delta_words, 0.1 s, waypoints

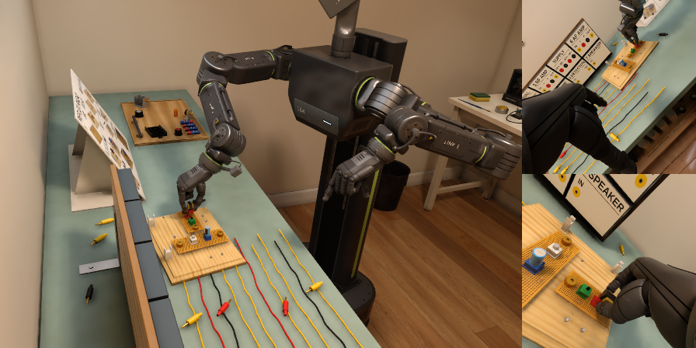R -135 627 931, -3 100 0, -90 -3 -44, 2, tips 14 29 104, 14 51 105, 5 38 52, -8 35 47, -18 35 43. L 230 499 828, 0 100 0, 97 0 23, 60, tips 13 11 103, 13 -88 104, 5 -36 62, -9 -33 56, -18 -33 51. Base. Camera 679, 4 48 88, 100 -8 0

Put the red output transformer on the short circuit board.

R right 1 down 3 near 5 tipaway 0 close 2t502515495i502485494m500500500r500499501l500499501 L left 1 away 1 tipaway 0 close 1t501499500i500499500m500500501r500500500l500500500 B500500500
